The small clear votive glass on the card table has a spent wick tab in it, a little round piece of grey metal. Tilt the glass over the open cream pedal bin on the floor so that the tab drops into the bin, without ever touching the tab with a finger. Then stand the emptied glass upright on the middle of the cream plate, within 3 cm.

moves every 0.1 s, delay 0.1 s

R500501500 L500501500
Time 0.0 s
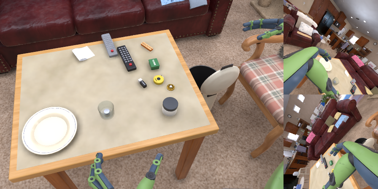C554 R594629409402521499508541591118t515472641i523610644m506610644e670548318 L493632300496537593600500504118t515527641i523390644m506390644e558550191

R494502501501499499500
R485504502503497499500
R471507504506494497500
R459510506509491496500
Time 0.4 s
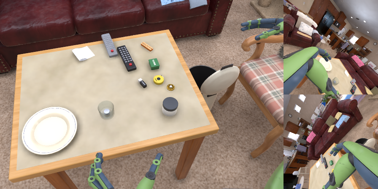C554 R591630409403522498507539592118t515472641i523610644m506610644e670548319 L493632300496537593600500504118t515527641i523390644m506390644e558550192

R447512506511489495500
R439514504513488494500
R433515501514487493500
R432516498515486493500
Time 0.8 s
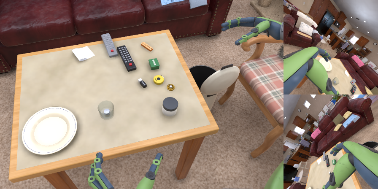C554 R574634411405529489497528596118t515472641i523610644m506610644e666548332 L493632300496537593600500504118t515527641i523390644m506390644e558550192

R431516495515485493500
R432517493515485493500
R432517490516485493500
R433518487516485493500
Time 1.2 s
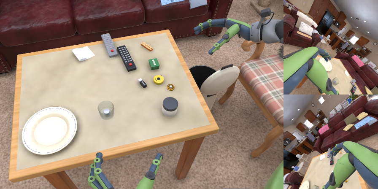C554 R552640409411540479482512598118t515472641i523610644m506610644e658551349 L493632300496537593600500504118t515527641i523390644m506390644e558550192

R434519485516484492500
R436519483516484492500
R438520482517484492500
R440521481517484492500
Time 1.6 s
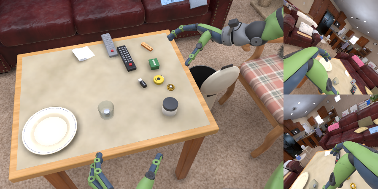C554 R531646404419552471465498594118t515472641i523610644m506610644e648556363 L493632300496537593600500504118t515527641i523390644m506390644e558550192

R442522480517484492500
R443523480516484492500
R445524480516484492500
R446525480516484493500e449515508
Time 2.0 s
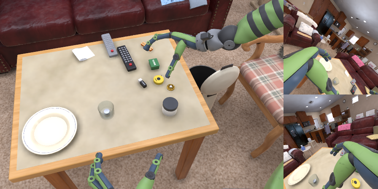C554 R512654398430564468448485584118t515472641i523610644m506610644e635561372 L493632300496537593600500504118t515527641i523390644m506390644e558550192

R447527480517484493500e444514500
R448528479517484493500e442514495
R449531480517484492500e441515491
R451534480517484492500
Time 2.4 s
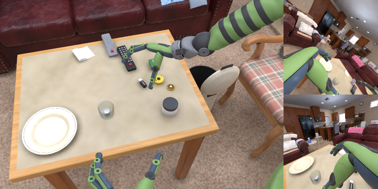C554 R495663391442576469432476569118t515472641i523610644m506610644e617567374 L493632300496537593600500504118t515527641i523390644m506390644e558550191

R455536482516485492500
R460536483514487493500
R469533487512489495500e458519490
R477528489510491496500
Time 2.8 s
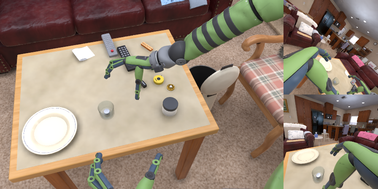C554 R481675386454585474419472552118t515472641i523610644m506610644e599573372 L493632300496537593600500504118t515527641i523390644m506390644e558550191

R486521493507494497500
hold
hold
R500501499
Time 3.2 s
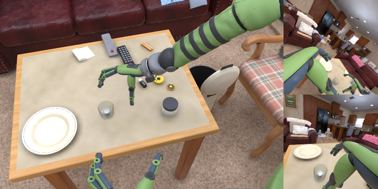C554 R477682384459588478415472544118t515472641i523610644m506610644e590578370 L493632300496537593600500504118t515527641i523390644m506390644e558550191

hold
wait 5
R496509498t500503501i500497500m500497500
R490518496t500504502i500495500m500495500
R484528494i500495500m500495500
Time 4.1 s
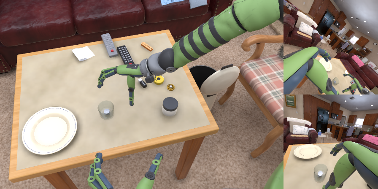C554 R476682384459588478415472544118t515473641i523609644m506610644e589578369 L493632300496537593600500504118t515527641i523390644m506390644e558550191

R481533492t500507501i500495500m500495500
R481533492t500505501i500495500m500495500e473524496
R483532492t500505500i500495500m500495500e475524496
R486528493t500505500i500495500m500495500e478520493
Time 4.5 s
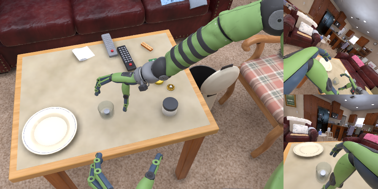C554 R470692382459589478415472544107t515481643i523602644m506603644e580585368 L493632300496537593600500504118t515527641i523390644m506390644e558550192

R490524493t500504501i500495500m500495500e479515488
R494518494t499503502i500495500m500495500e484510488
R497513495t500503499i500495500m500495500e489507491
R500509497t500501501i500495500m500495500e494504495
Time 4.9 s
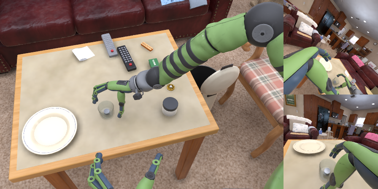C554 R466700380459588478415472544096t515485644i523596644m506597644e574591365 L493632300496537593600500504118t515527641i523390644m506390644e559550191

R501506498t500500501i500495500m500495500e496502497
Rt500504499i500495500m500495500
R502502499i500495500m500495500
Rt500506498i500495500m500495500
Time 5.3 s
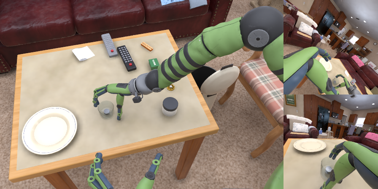C554 R466702379459588478415472544089t515485645i523590644m506590644e572592363 L493632300496537593600500504118t515527641i523390644m506390644e559550191

Rt500504500i500495500m500495500
Rt500504501i500495500m500495500
Rt500504501i500495500m500495500
Ri500501500m500495500
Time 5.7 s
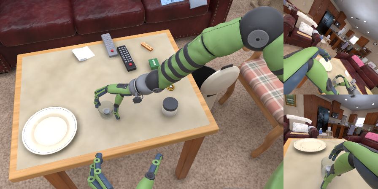C554 R466703379459588478415472544077t515492643i523584644m506584644e572592363 L493632300496537593600500504118t515527641i523390644m506390644e558550191

Rt500499500m500495500
Rt500500499i500499500m501500500
Rt500507502i500494500m500498500
Rt500515504i499489499m500497499
Rt500518504i499488498m500494498
Ri499488498m500493498
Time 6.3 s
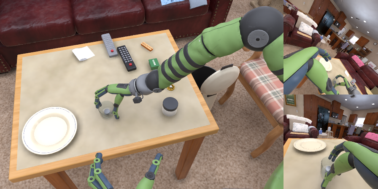C554 R466703379459588478415472544070t515496645i523582644m506580644e572592363 L493632300496537593600500504118t515527641i523390644m506390644e558550191

Rt501515502i499487498m500492498
R501495500
R502485501
R505471503
R509458508500501501500
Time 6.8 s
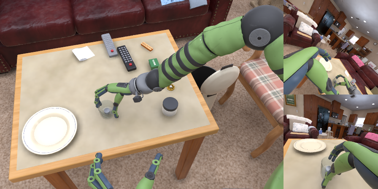C554 R467700379459589478415472544067t515498645i523581644m506580644e572591363 L493632300496537593600500504118t515527641i523390644m506390644e558550191

R516451515500503500500
R524448524500505500500e540466508
R533452533500507500500e544467510
R540459541500508500500e545470511
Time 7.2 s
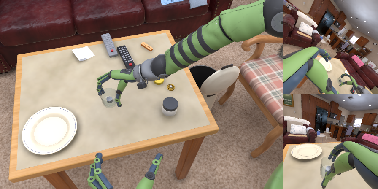C554 R472685384458588479417471547067t515498645i523582644m506580644e581581364 L493632300496537593600500504118t515527641i523390644m506390644e559550191

R545468545500510500500e542474510
R547476548500511500500
R549483550500512500500
R550488551500512500500
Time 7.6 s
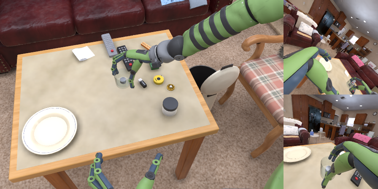C554 R486674399456588484422471556067t515498645i523582644m506580644e595572367 L493632300496537593600500504118t515527641i523390644m506390644e558550191

R551492551500512500500e531488508
R551495552500513500500e529491508
R551497551500513500500e526493508
R551499551500513500500e524494507
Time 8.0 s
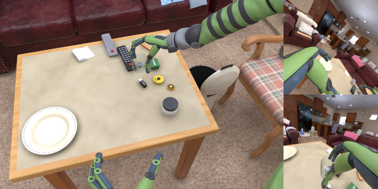C554 R502672417454588491431471567067t515498645i523582644m506580644e604568369 L493632300496537593600500504118t515527641i523390644m506390644e558550191

R552499550500514500500e522495506
R552500550500514499500e521496506
R553500549500514500500e520496506
R553500549500514500500t501513503m500493499e519497507
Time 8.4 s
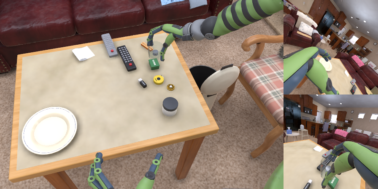C554 R518671434453588498442471576067t515498645i523582644m506580644e612566371 L493632300496537593600500504118t515527641i523390644m506390644e559550191

R554500548500514500500e518498507
R554500547501514500500e518498506 L501501499
R556500546501514499500
R557500545501514500500
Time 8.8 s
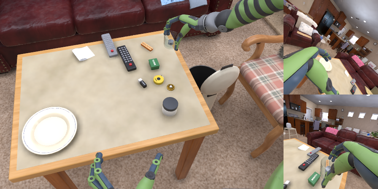C554 R536671450453588505455471584066t515499646i523581644m506579644e618566374 L493632300496537593600500504118t515527641i523390644m506390644e558550191

R558500544500514500500
R558500543500514500500
R559500541500513499500
R560500540500513499500e517501507
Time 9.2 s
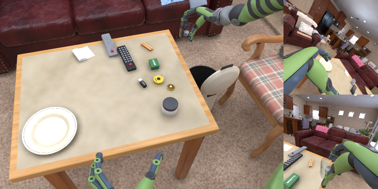C554 R554671465455588512469471590066t515499646i523581644m506579644e623566376 L493632300496537593600500504118t515527641i523390644m506390644e558550191

R561499538501513498500e517501506
R561499537501514496500e515501505
R562499535501513495500e512501504
R562499534501513493500e509502504
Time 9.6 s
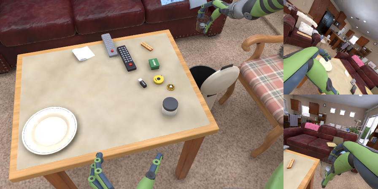C554 R574671478459589519481472594066t515499646i523581644m506579644e628567378 L493632300496537593600500504118t515527641i523390644m506390644e558550191

R563499534500513491500e507503504
R562499533500512490500e503504505
R559498532500512489500e498505506
R554498530500510488500e497506507
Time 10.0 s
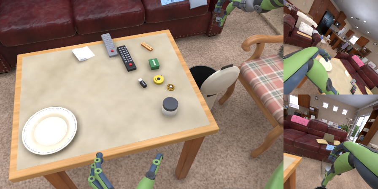C554 R595672489471593524492473596066t515499646i523581644m506579644e630568380 L493632300496537593600500504118t515527641i523390644m506390644e559550191

R545498525499509489500e497506507
R537499520499507490500
R527499514499505493500
Rt501511501i499487498m500494499
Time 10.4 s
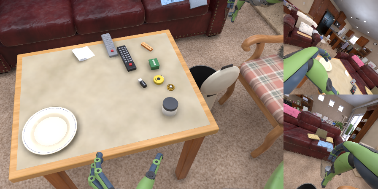C554 R610671498485596525498475597066t515499646i523581644m506579644e630570383 L493632300496537593600500504118t515527641i523390644m506390644e558550191

hold
hold
hold
hold
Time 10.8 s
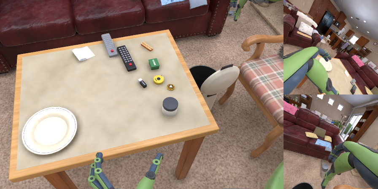C554 R613671499487596524499475597068t515497645i523581644m506579644e630571383 L493632300496537593600500504118t515527641i523390644m506390644e558550191

hold
hold
hold
R499499498
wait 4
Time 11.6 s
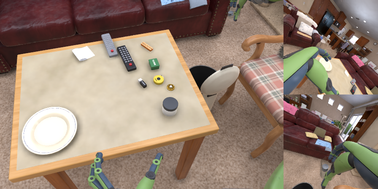C554 R612671499487596525499475597068t515497645i523581644m506579644e629571383 L493632300496537593600500504118t515527641i523390644m506390644e558550191

R501508500500499496500
R502516501499497490500
R502527503498495484500
R503534504497494479500
R503538504497494476500
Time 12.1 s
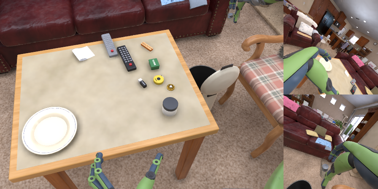C554 R613675500495597523495476597068t515497645i523581644m506579644e625573385 L493632300496537593600500504118t515527641i523390644m506390644e558550191

R502539505498494475500
R502538505498494475500
R502537505499494475500
R502535504499494474500
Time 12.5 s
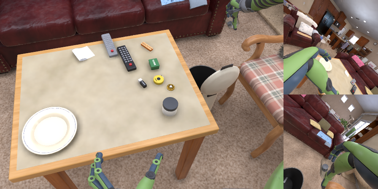C554 R615688501519596520482483597068t516497645i523581644m506579644e610583389 L493632300496537593600500504118t515527641i523390644m506390644e558550191

R501533503500494474500
R501531503500494474500
R500529503501494475500
R500526502501495475500
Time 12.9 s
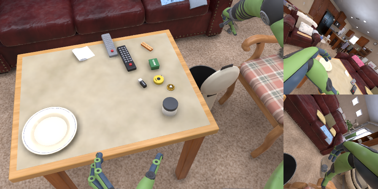C554 R617699503544587521472491596068t516497645i523581644m506579644e593597390 L493632300496537593600500504118t515527641i523390644m506390644e559550191

R500524502501495474500t499512502i499488498m500495499
R500521501501495474500e460555489
R500518501502496474500e464555488
R500515500502496474500
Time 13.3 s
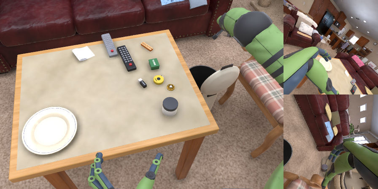C554 R619706504566571525465499594068t515497645i523581644m506579644e579614388 L493632300496537593600500504118t515527641i523390644m506390644e559550191

R498511499503496474500
R498508499503496474500
R498506499503497474500
R499504499503498474500
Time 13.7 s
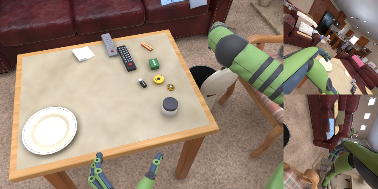C554 R619709505582549530462508592068t515497645i523581644m506579644e570631384 L493632300496537593600500504118t515527641i523390644m506390644e559550191

R499503499503498474500
R499503498503499476500e493538493
R499503498503499478500t501512502
R499503499503499481500
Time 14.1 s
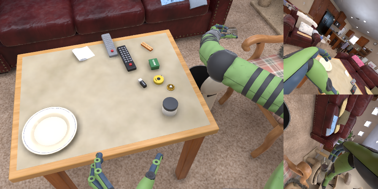C554 R619709505592523533463516592068t515497645i523581644m506579644e566644381 L493632300496537593600500504118t515527641i523390644m506390644e559550191

R499502499502499485500
R500501499501500490500
hold
hold
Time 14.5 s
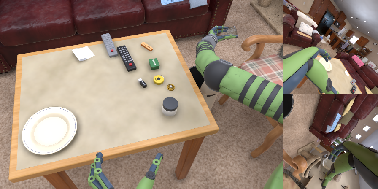C554 R619708505594505534466520592068t515497645i523581644m506579644e566653380 L493632300496537593600500504118t515527641i523390644m506390644e559550191

hold
hold
hold
hold
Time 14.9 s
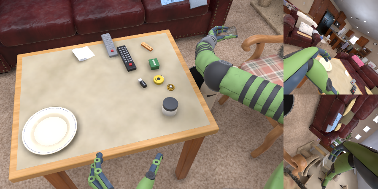C554 R619708504594503533467521592068t515497645i523581644m506579644e566653380 L493632300496537593600500504118t515527641i523390644m506390644e559550191

R501500500
hold
hold
R493496495500498504500
R485490490499497508500
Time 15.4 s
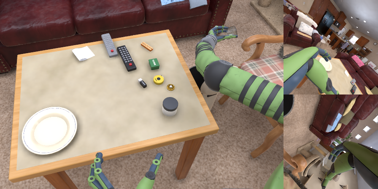C554 R619708505594503533467521592068t515497645i523581644m506579644e566653380 L493632300496537593600500504118t515527641i523390644m506390644e559550191

R472482482499495513500
R464477476498495516500e477460469
R455473471497494520500e477450464
R450470468495494522500e482440464
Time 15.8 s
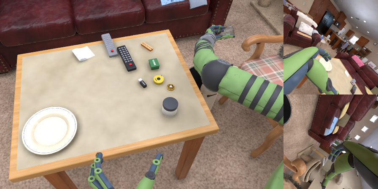C554 R612705501592514538460518590068t515497645i523581644m506579644e561645374 L493632300496537593600500504118t515527641i523390644m506390644e559550191

R446468466495494524500e488431463
R445468465494494525500t502512503
R444469464494494525500
R444469465493495525500
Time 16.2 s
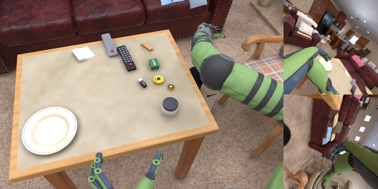C554 R594696490582539543450511586068t515497645i523581644m506579644e555626361 L493632300496537593600500504118t515527641i523390644m506390644e559550191

R444470465493495524500
R443470465492495524500
R443471464492496524500e531432486
R443472465492496525500t499512502
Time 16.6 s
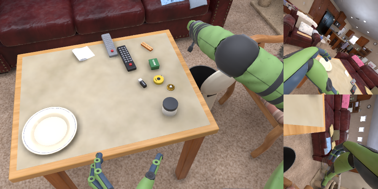C554 R575688479565562543443503582067t517498645i523581644m506579644e560602354 L493632300496537593600500504118t515527641i523390644m506390644e559550191

R443474465491497525500
R443475465491497525500
R442476465491497524500
R442477465491497524500
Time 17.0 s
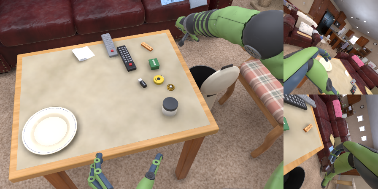C554 R555680468543581539440494580067t516498645i523581644m506579644e571583351 L493632300496537593600500504118t515527641i523390644m506390644e559550191

R442480465491497524500
R441482464491497524500
R441486464490498524500
R440489464490498524500
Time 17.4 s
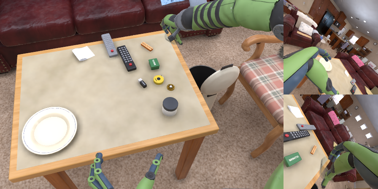C554 R534674456519593531440486579067t515498645i523581644m506579644e581574351 L493632300496537593600500504118t515527641i523390644m506390644e558550191

R441493465490498524500
R441497464490498524500
R441500462491498523500
R442501460491498522500
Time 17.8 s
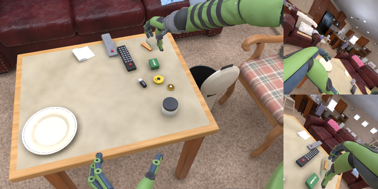C554 R513671444492598521443479580067t515498645i523581644m506579644e584571351 L493632300496537593600500504118t515527641i523390644m506390644e558550191

R443502458491498520500
R444501457492498518500
R444502455493498516500
R444501454494497514500e474516473
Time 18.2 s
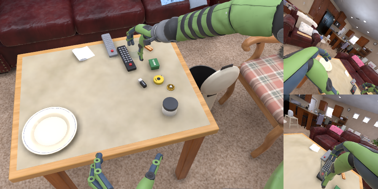C554 R492671430470595511447474581067t515498645i523581644m506579644e578574346 L493632300496537593600500504118t515527641i523390644m506390644e559550191

R444501453495497511500e473518470
R445501453496497509500e474519470
R445501451497497507500
R445501450498497505500
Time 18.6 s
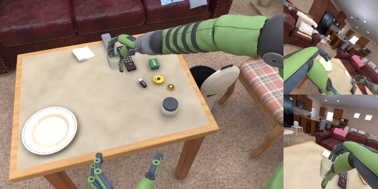C554 R473671415457590504448472581067t515498645i523581644m506579644e569580337 L493632300496537593600500504118t515527641i523390644m506390644e559550191

R446501449499497503500
R446500448500496501500
R447501448500496500500
R447501448500495500500
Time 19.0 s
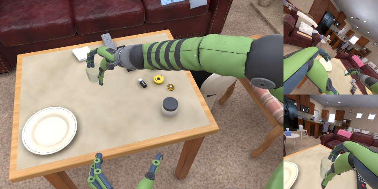C554 R455672399453588501447471580067t515498645i523581644m506579644e563586329 L493632300496537593600500504118t515527641i523390644m506390644e559550191

R447504448500495501500
R448507449500494501500
R448512449500494501500
R450518451500493501500
